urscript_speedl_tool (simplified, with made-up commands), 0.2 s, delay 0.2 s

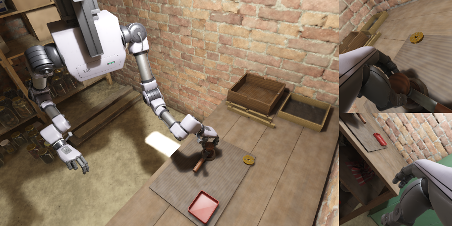R -506 842 569, 13 93 -33, 85 -28 -44, 68, tips 15 5 125, 24 89 126, 5 88 125, -11 40 66, -27 37 60. L 149 884 711, 0 100 -1, -94 -1 -35, 42, tips 15 -18 124, 23 -75 125, 5 -75 125, -12 -43 56, -28 -40 51. Base. Camera 982, -5 66 75, 100 8 0

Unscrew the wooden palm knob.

right: speedl(in_tool([0.000, 0.000, 0.000, 0.00, 0.00, 0.00]), a=5)
right: rq_move(75)
right: set_thumb([0.000, 0.000, 0.000])
right: set_index([0.000, 0.000, 0.000])
right: set_middle([0.000, 0.000, 0.000])
right: set_ring([0.000, 0.000, 0.000])
right: set_little([0.000, 0.000, 0.000])
left: speedl(in_tool([0.002, -0.002, 0.000, 0.04, 0.01, -2.02]), a=5)
left: rq_move(177)
left: set_thumb([-0.019, 0.120, 0.030])
left: set_index([0.005, -0.070, 0.015])
left: set_middle([0.000, -0.065, 0.015])
left: set_ring([0.000, 0.000, 0.000])
left: set_little([0.000, 0.000, 0.000])
set_base([0.000, 0.000, 0.00])
